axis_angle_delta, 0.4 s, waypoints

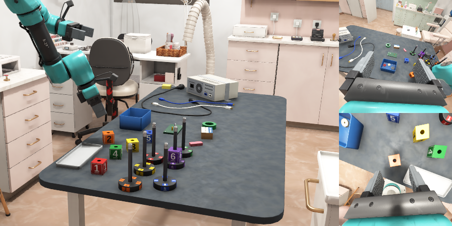R 588 -236 130, 40 -1 -92, -1 -100 1, 62. L 574 18 383, 88 -41 -22, -43 -90 -2, 94. Camera 392 -1702 563, 29 91 -29, 96 -29 3

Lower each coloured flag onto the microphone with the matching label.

right position: 0.3 0.4 -8.3; rotation: 0.43 -0.90 0.03 0.5
left position: 0.0 0.0 0.0
